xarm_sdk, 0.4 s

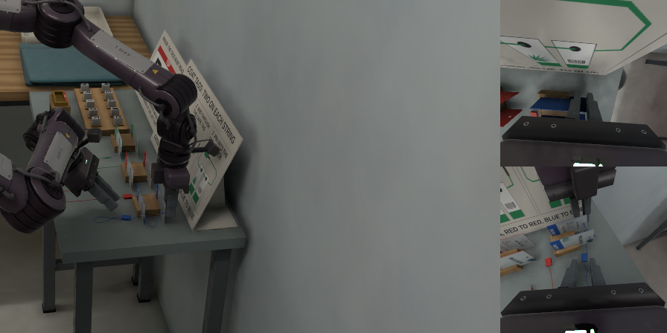R 479 103 44, 68 -19 -71, -27 -96 1, 22. L 600 66 36, 1 -1 -100, 1 -100 1, 11. Base. Camera 195 -1424 1050, 31 81 -50, 95 -29 12
right.set_servo_cartesian([478.6, 102.7, 44.1, 179.5, -45.1, -15.2])
right.set_gripper_position(168)
left.set_servo_cartesian([600.5, 65.6, 36.4, 179.7, -0.3, 0.6])
left.set_gripper_position(85)
base.move(0.0, 0.0, 0.0)

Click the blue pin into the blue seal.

right.set_servo_cartesian([478.4, 103.1, 44.4, 179.6, -45.1, -15.2])
left.set_servo_cartesian([601.2, 65.7, 36.4, 179.8, -0.4, 0.6])
left.set_gripper_position(62)
base.move(-0.1, 0.0, 0.0)
